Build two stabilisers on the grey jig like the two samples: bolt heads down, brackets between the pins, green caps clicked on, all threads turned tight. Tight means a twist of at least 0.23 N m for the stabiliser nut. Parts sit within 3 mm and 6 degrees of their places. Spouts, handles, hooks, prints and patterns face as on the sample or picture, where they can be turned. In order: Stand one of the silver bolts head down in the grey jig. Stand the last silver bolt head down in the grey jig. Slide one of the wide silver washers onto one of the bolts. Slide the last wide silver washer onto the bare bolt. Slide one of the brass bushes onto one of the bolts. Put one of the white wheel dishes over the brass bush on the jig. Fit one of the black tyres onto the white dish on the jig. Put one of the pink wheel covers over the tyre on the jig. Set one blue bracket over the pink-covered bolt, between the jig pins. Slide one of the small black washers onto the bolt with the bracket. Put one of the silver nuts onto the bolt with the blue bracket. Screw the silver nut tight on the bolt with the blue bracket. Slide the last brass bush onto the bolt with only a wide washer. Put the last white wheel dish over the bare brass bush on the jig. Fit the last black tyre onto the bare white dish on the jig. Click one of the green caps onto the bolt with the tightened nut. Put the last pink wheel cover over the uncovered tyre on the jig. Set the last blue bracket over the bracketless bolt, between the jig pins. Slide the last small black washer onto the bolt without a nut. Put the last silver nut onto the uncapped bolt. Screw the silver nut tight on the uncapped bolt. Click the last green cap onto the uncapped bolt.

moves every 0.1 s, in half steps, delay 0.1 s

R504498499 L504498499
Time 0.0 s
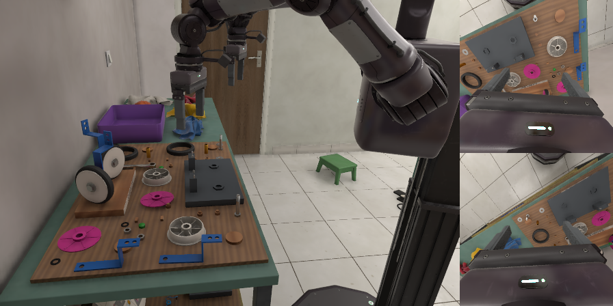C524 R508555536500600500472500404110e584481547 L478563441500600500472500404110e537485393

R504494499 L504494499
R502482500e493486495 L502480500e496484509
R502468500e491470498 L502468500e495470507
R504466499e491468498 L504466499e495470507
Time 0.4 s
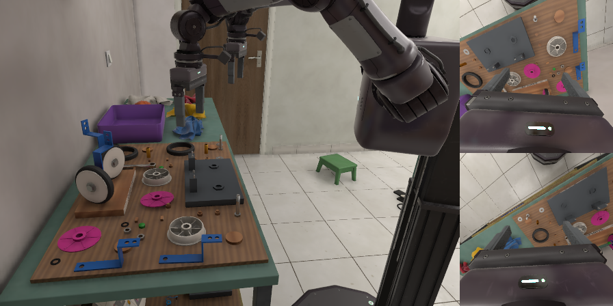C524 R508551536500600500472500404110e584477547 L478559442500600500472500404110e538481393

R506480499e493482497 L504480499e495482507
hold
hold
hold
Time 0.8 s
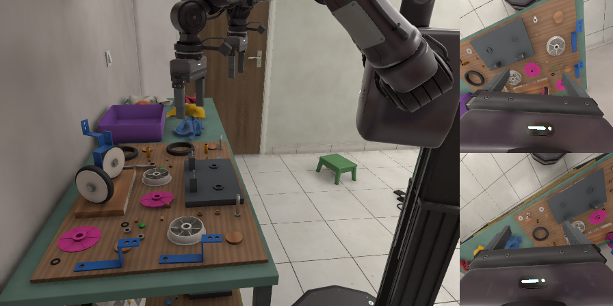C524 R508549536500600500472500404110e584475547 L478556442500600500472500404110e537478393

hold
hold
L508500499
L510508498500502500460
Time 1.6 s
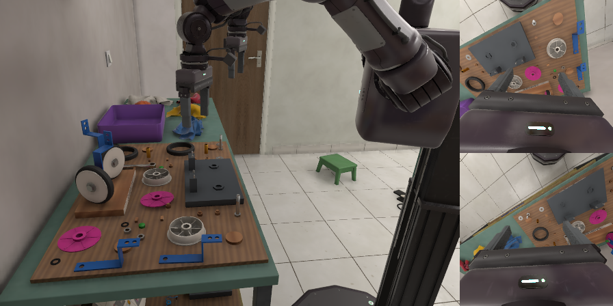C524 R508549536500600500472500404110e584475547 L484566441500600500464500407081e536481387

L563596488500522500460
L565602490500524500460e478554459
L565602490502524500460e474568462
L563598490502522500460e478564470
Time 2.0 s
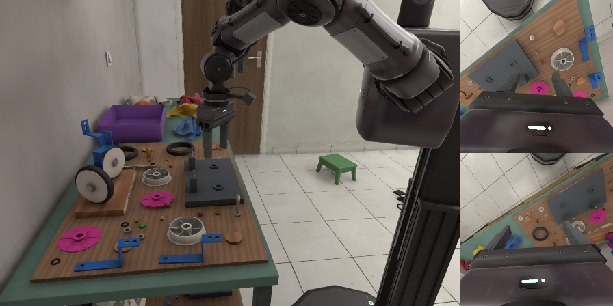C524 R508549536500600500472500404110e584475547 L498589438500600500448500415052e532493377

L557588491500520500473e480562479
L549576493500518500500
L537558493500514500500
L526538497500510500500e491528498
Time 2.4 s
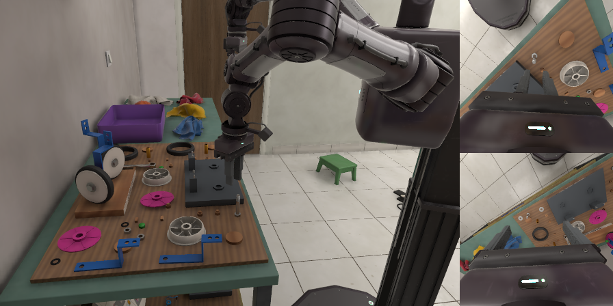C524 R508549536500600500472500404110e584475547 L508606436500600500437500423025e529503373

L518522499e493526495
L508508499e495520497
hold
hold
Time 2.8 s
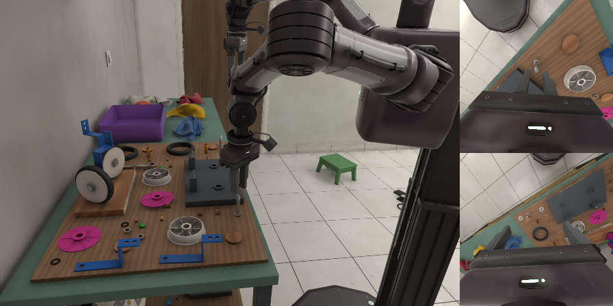C524 R508549536500600500472500404110e584475547 L510609436500600500435500424025e529507372

L502498502
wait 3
L504498499
hold
L504496499
hold
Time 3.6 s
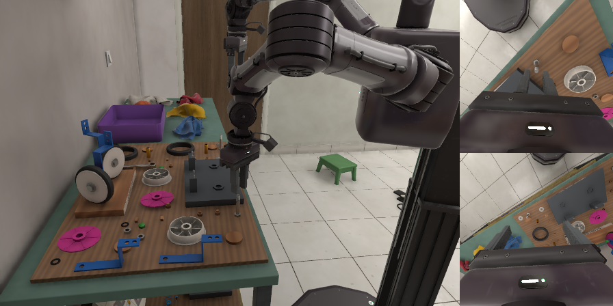C524 R508549536500600500472500404110e584475547 L510609436500600500435500424025e529507372

hold
hold
L502504502
L500510502500502502500
L500524500
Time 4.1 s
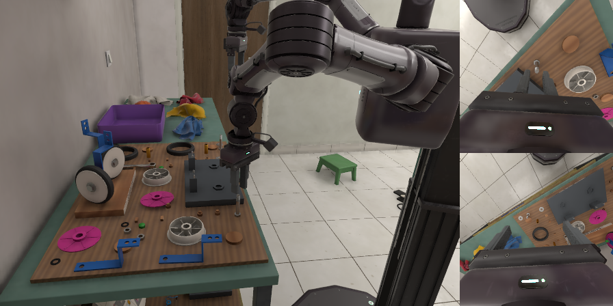C524 R508549536500600500472500404110e584475547 L510610436500600500435500424025e529508372

L500536500
L500540500
L500536500
L502524500
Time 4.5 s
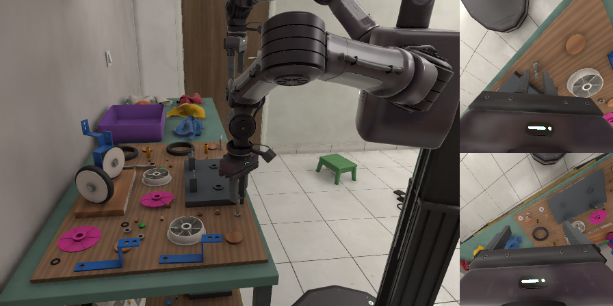C524 R508549536500600500472500404110e584475547 L510618436500600500435500424025e527512374

L502512500
hold
L504500501
L504498501500500500481
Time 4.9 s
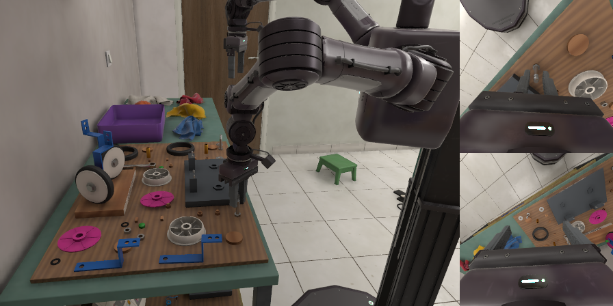C524 R508549536500600500472500404110e584475547 L510620436500600500435500424025e526513374

hold
L502498500
hold
hold
hold
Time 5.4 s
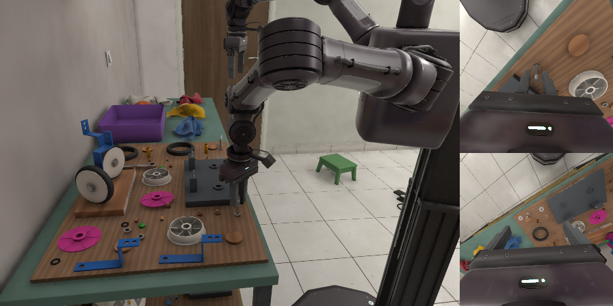C524 R508549536500600500472500404110e584475547 L510620436500600500435500424010e526513374

hold
hold
L502498500500500500497
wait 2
L502496500
L502490502
L500476508
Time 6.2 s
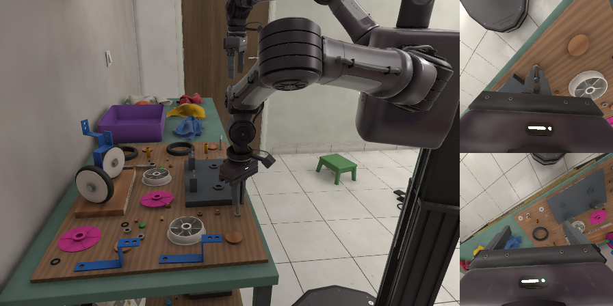C524 R508549536500600500472500404110e584475547 L510620436500600500435500424008e526513374

L493462518500504500500e497478519
L481456540500510500500
L470458565498516500500
L461468583498520500500
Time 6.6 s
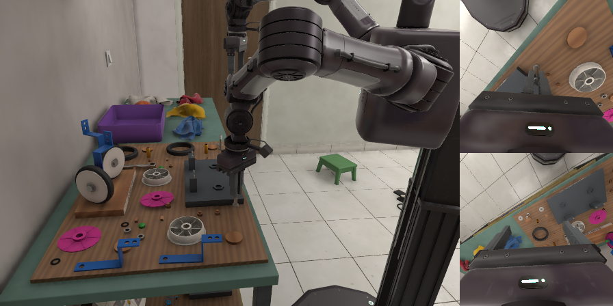C524 R508549536500600500472500404110e584475547 L506612443500600500431500428008e525508382

L458480591500522500500
L463486582500520500500
R504498499 L468486569500516502500e492494577
L477490549502512502500
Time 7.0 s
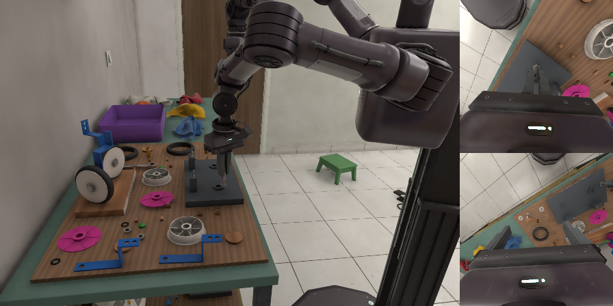C524 R508549537500600500472500404110e584475547 L497608462500600499421500439008e522507400

L484494532502508502500
L493496516500504500500
L497496507500502500500
hold
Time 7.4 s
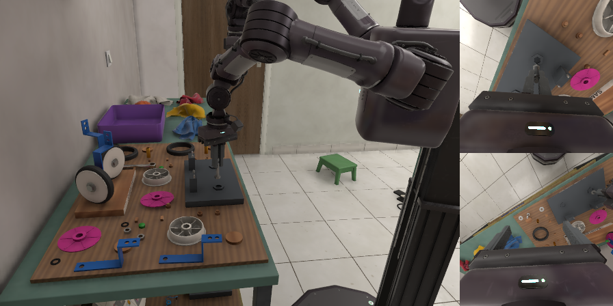C524 R508549536500600500472500404110e584475547 L494607468500600500417500444008e521507405

hold
hold
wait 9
L503500495
L505504493
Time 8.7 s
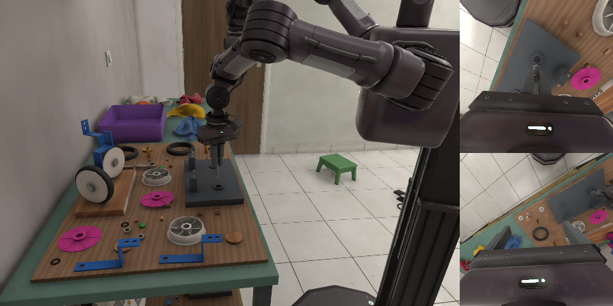C524 R508549536500600500472500404110e584475547 L494607468500600500417500444008e521507405

L508512488
L509520484
L506524489
L505524495
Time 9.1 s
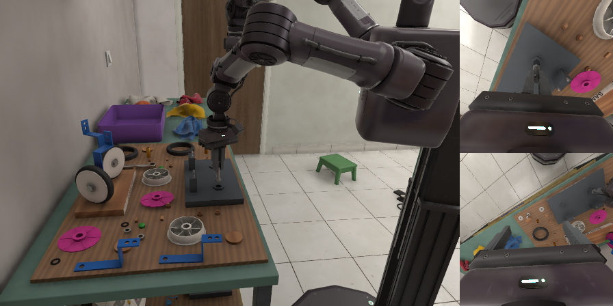C524 R508549536500600500472500404110e584475547 L495609466500600500417500444008e521508403

L504520497
L502514500
L502508500
hold
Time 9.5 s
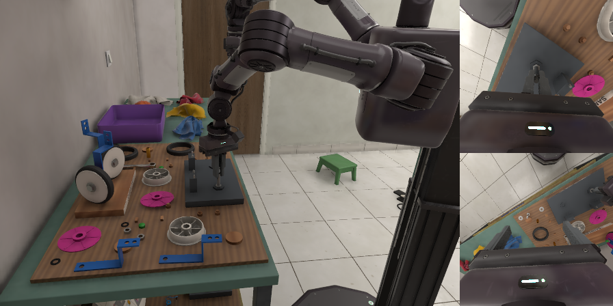C524 R508549536500600500472500404110e584475547 L495614466500600500417500444008e520511403

hold
L502500498500500500516
hold
hold
hold
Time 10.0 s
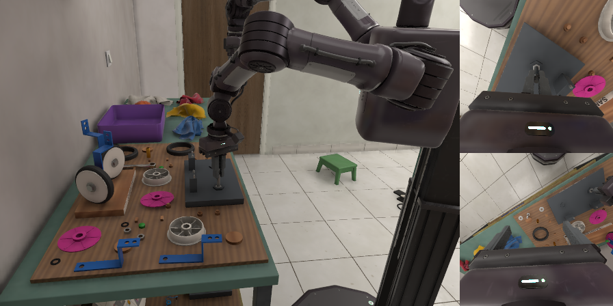C524 R508549537500600500472500404110e584475547 L495615465500600500417500444015e520511403

L502500500
hold
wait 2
R502502500 L504494499
R500510502500498500460 L504486497
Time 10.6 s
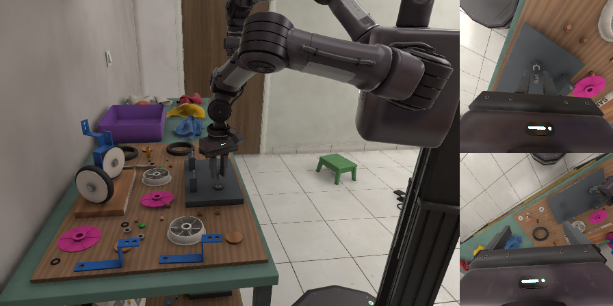C524 R508549536500600500472500404110e584475547 L495615465500600500417500444024e520511404

R496528509500494500460 L502470498
R491550516500492500460 L504456497e507472497
R486576525500488500460 L510448486
R481596530500484502460 L521446470
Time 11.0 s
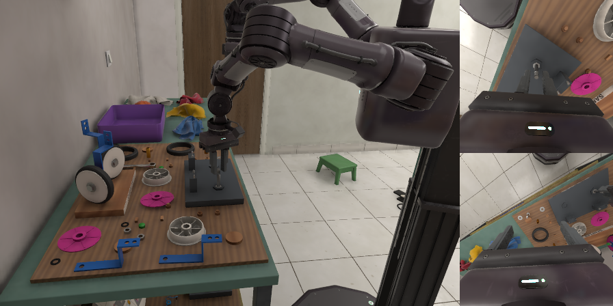C524 R506557539500600500477500403086e581480550 L496608465500600500417500444024e522505401

R478608533500482502460 L536452442
R476614535500480502460e457576522 L551460417
R476614535500480502465e457588522 L562468399
R478612535500482502500e458590514 L569474393
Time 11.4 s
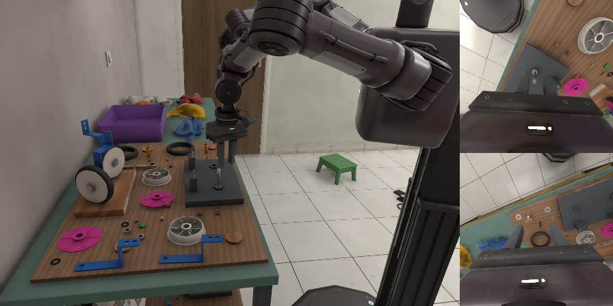C524 R500582547500600500491500400040e573495556 L504598451499600500417500444024e527501381

R480602532500484502500e462586505 L571478391
R483588528500484502500e467578498 L568478396
R488566523500488500500e474562493 L563480403
R493544516500492500500e479540488 L555482414
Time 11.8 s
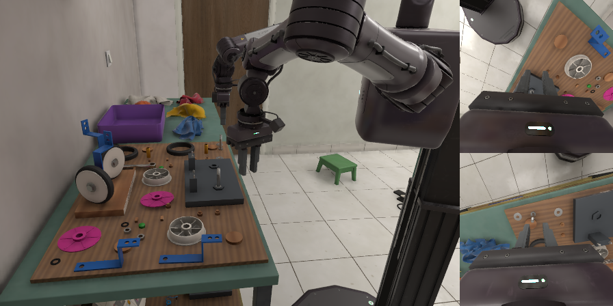C524 R496604554500600500503500400027e567511557 L519593428499600501417500444024e541503356

R498526509e486524488 L543488435
R501512504500498502500 L530492456
L518494474
L510496488
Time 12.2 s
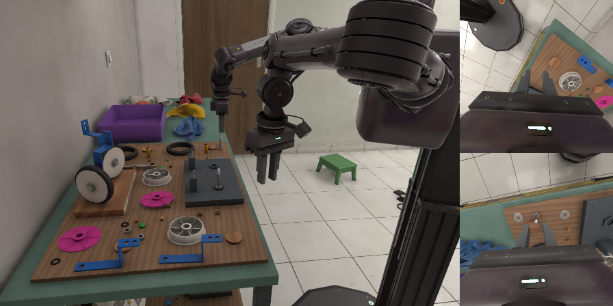C524 R495609556500600500506500400027e566514556 L527590415499600501417500444024e550508346

hold
hold
L502498500
hold
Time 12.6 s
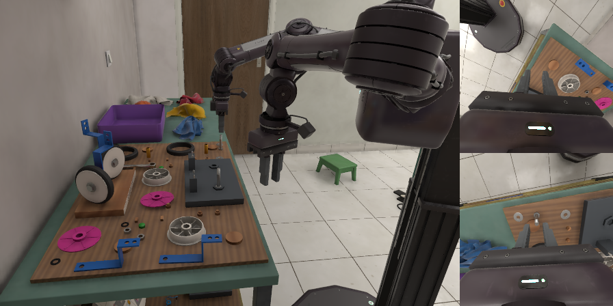C524 R495609556500600500506500400027e566514556 L527590414500600500417500444024e551509345

hold
hold
R504498499 L502498502
R506498501
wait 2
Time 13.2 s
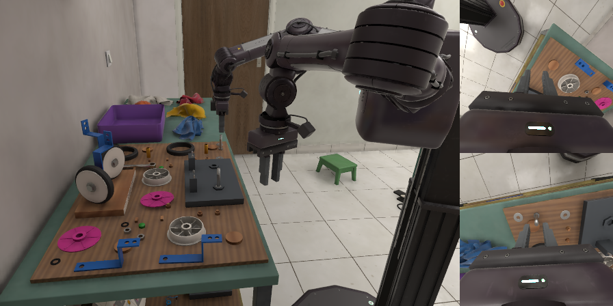C524 R495609556500600500506500400027e567513557 L527590414500600500417500444024e551508346

hold
R502502500
R500508498
R500524498
R502536500 L502500502
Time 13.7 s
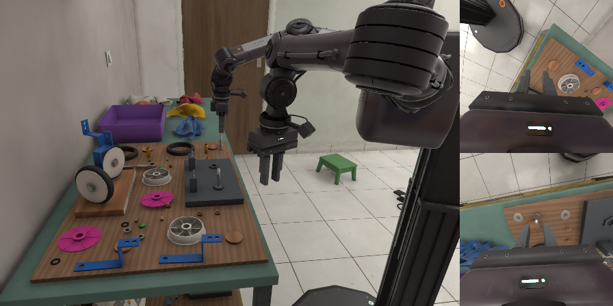C524 R495610556500600500506500400027e566514556 L527590414500600500417500444024e551508346

R502540502e488540492
R502536502
R504526501
R504512499 L504498499
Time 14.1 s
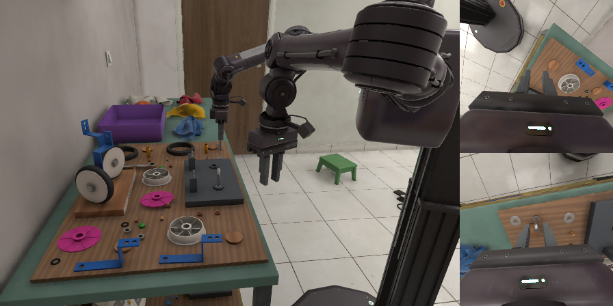C524 R494619556500600500506500400027e565521556 L527590414500600500417500444024e550508346

hold
hold
R502498500500500500481
hold
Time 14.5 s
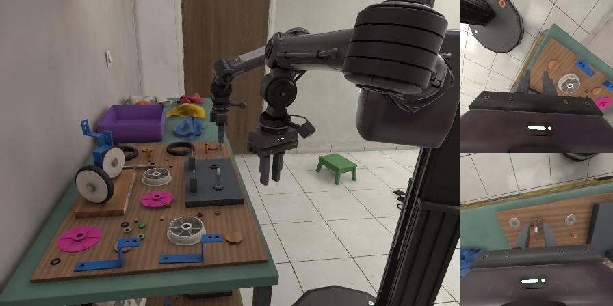C524 R494620555500600500506500400027e565522556 L527590414500600500417500444024e550508346

hold
hold
hold
hold
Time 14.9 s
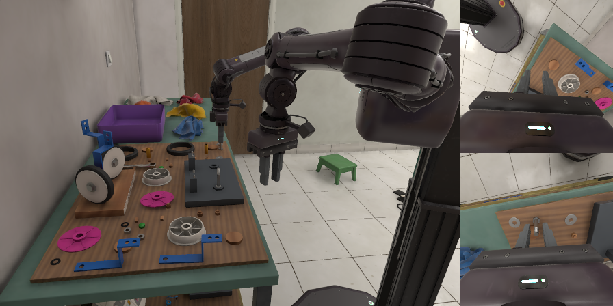C524 R494620555500600500506500400011e564522555 L527590414500600500417500444024e550508346

hold
hold
R504498501500500500497
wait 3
R502494500
R502488500
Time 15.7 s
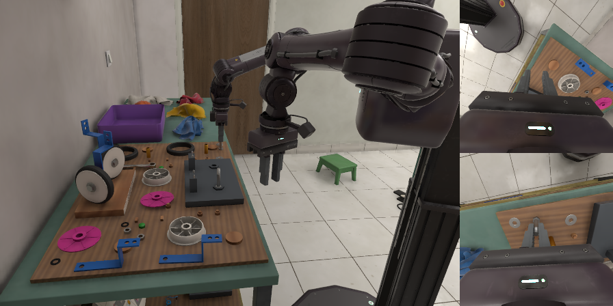C524 R494620556500600500506500400008e564521555 L527590414500600500417500444024e550508346

R503476495
R504466487500498500500
R499462464500494500500
R494464436500490500500
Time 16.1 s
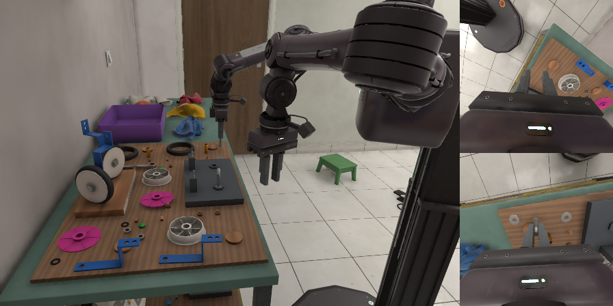C524 R494613552500600500509500400008e565518555 L527590414500600500417500444024e550508346

R491472410502484500500
R488480394502482500500
R487484387500482500500e468494441
R487486388498482500500e470492437
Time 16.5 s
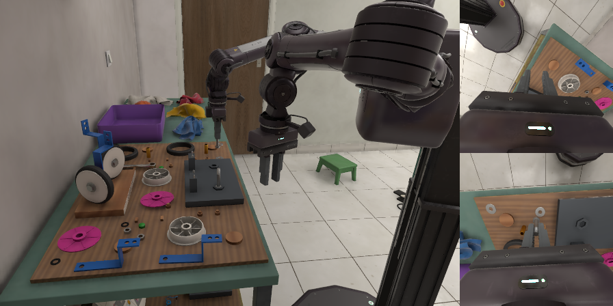C524 R491609529500600501521501402008e560515546 L527590414500600500417500444024e550508346

R492488402500482500500
R493490418500484500500
R494494438498490500500
R498494458498494500500
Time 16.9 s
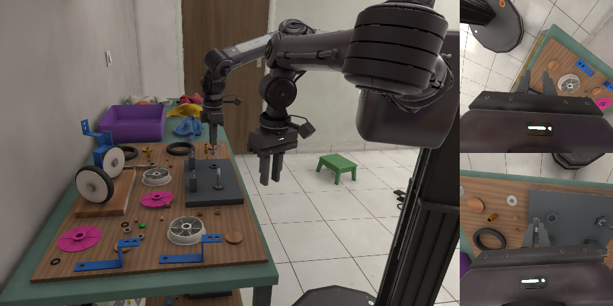C524 R488607510500600500532500405008e555515535 L527590414500600500417500444024e550508346

R500496478500496500500
R502498491
hold
hold
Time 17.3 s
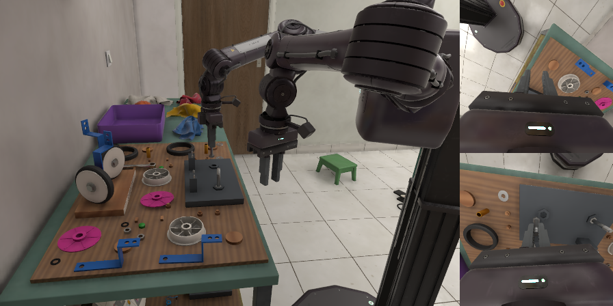C524 R488606507500600500534500406008e554515533 L527590414500600500417500444024e550508346

hold
hold
hold
R503498504
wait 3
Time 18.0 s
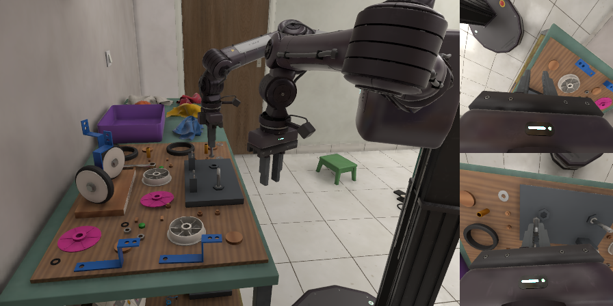C524 R487606507500600500534500406008e554515533 L527590414500600500417500444024e550508346

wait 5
R506500499
R509502492
R511508484
R514514477
R513522481
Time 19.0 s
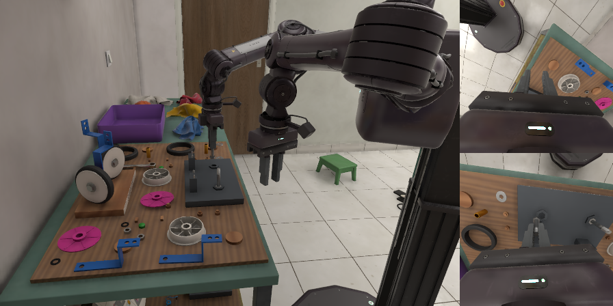C524 R489608505500600500534500406008e554516533 L527590414500600500417500444024e550508346

R508526490
R504524497
R502518502
R502508502
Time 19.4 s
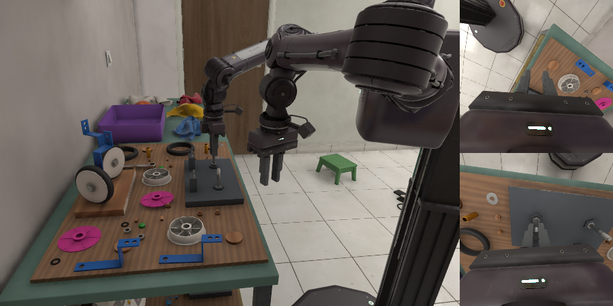C524 R490614502500600500534500406008e554519532 L527590414500600500417500444024e550508346

R504504501
hold
hold
R502500502498500502516
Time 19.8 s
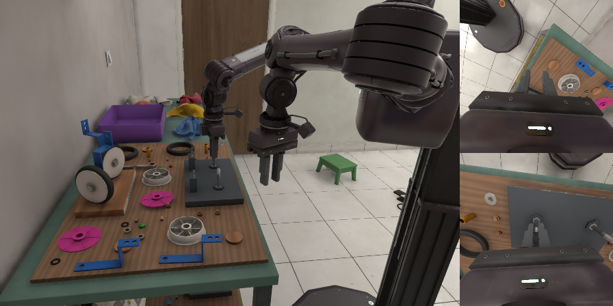C524 R490614502500600500534500406008e554519532 L527590414500600500417500444024e550508346

hold
R502500502500500500500
hold
hold
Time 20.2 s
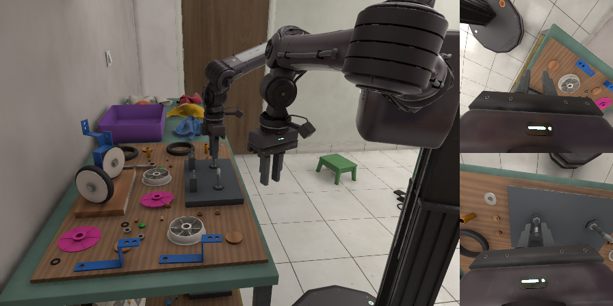C524 R490615502500600500534500406024e554519532 L527590414500600500417500444024e550508346

hold
hold
R504494501
R504488501
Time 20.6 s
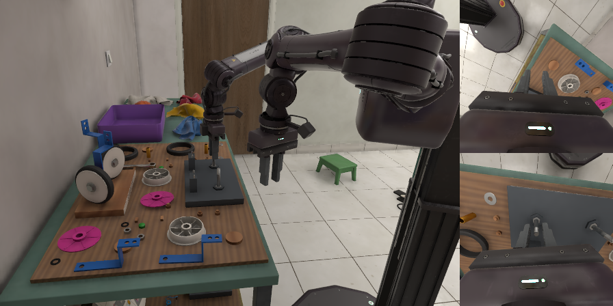C524 R490614502500600500534500406024e554519532 L527590414500600500417500444024e550508346

R504472501
R505460503500500500514
R505454513
R505460528e508474509
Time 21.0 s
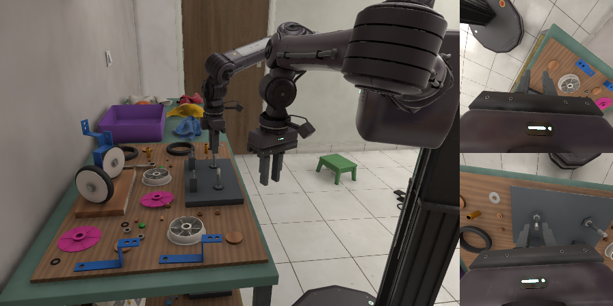C524 R490607503500600500534500406024e555515534 L527590414500600500417500444024e550508346

R505476556e510482520
R506496586e516496540
R508514606e517506546
R508524619e519510545
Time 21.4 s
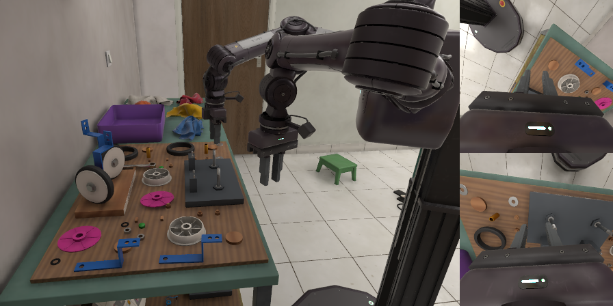C524 R490605520500600500534500406038e559513543 L527590414500600500417500444024e550508346

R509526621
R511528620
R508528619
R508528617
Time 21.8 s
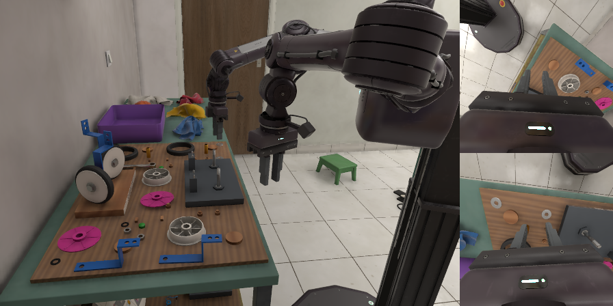C524 R492612547500600500534500406038e563516552 L527590414500600500417500444024e551508346

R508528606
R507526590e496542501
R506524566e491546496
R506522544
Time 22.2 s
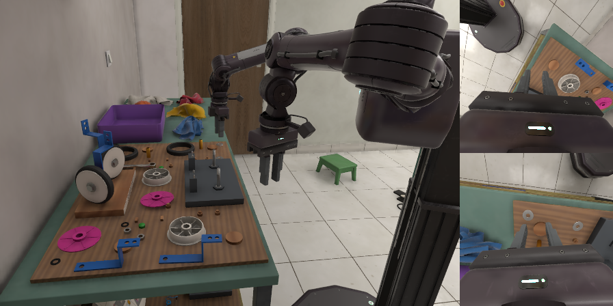C524 R493618567500600500534500406038e563524554 L527590414500600500417500444024e551508346

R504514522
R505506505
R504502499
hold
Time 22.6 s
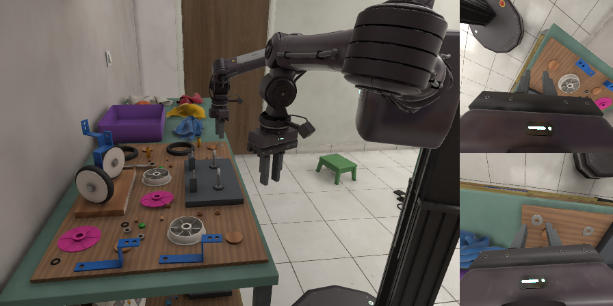C524 R493621570500600500534500406038e563526553 L527590414500600500417500444024e551508346

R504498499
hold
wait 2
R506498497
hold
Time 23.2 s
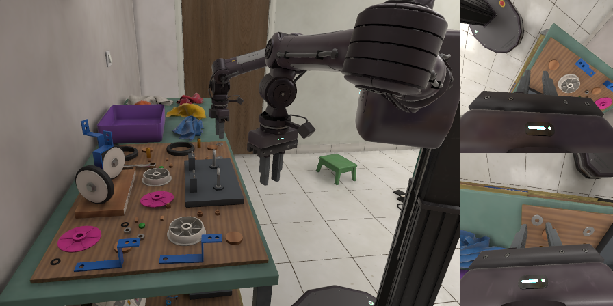C524 R493620570500600500534500406038e563526554 L527590414500600500417500444024e551508346

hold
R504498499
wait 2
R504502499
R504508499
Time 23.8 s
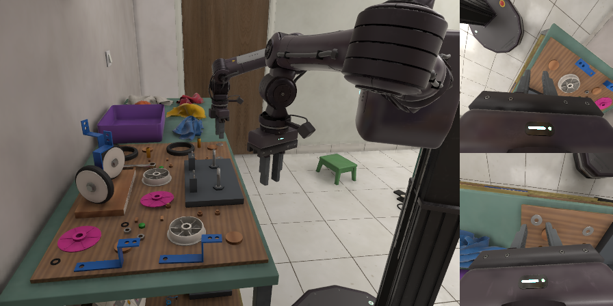C524 R493621570500600500534500406038e563526553 L527590414500600500417500444024e551508346

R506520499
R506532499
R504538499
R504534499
